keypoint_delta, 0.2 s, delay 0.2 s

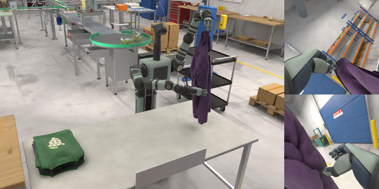R 462 767 1710, 63 27 73, 76 0 -66, 42, tips 13 12 104, 17 66 105, 3 66 105, -11 67 102. L 462 356 1814, -5 82 -57, 9 57 82, 0, tips 9 -39 104, 17 -32 101, 8 -48 108, -10 -38 102. Base. Camera 1925, 1 43 90, 100 -2 0

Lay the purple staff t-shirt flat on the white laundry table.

R519510521497499504503499498t500500500i500500500m500500500r500500500 L500500500500499501500499501t508471483i498510494m496516492r500500500 B500500500
